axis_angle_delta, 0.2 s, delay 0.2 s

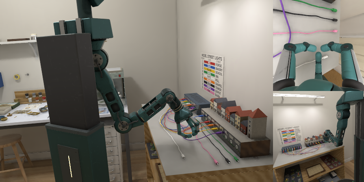R 267 -408 69, -26 -55 -80, -96 3 29, 14, tips 0 -15 136, 13 8 137, -13 8 136. Base. Camera -766 -664 572, 85 47 -24, 47 -88 -7

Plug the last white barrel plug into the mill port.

position: -5.3 3.3 -0.3; rotation: 0.04 -0.01 -1.00 23.8; thumb: 0.0 -0.1 0.0; index: 0.0 0.0 0.0; middle: 0.0 0.0 0.0
base: 0.0 0.0 0.0
